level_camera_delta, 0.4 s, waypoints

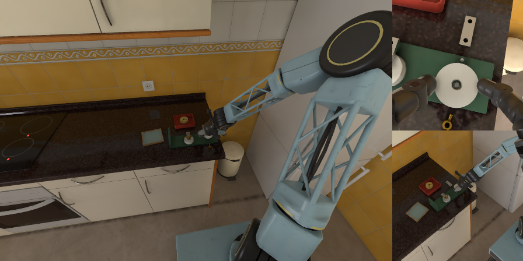R 76 694 696, -17 84 51, 95 0 32, 51, tips 0 -39 176, 30 99 175, 0 35 178, -30 95 176. Camera 764, 0 70 72, 100 0 0

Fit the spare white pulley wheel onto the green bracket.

R500511500500500500486t500510498i500500500m500486496r500500500
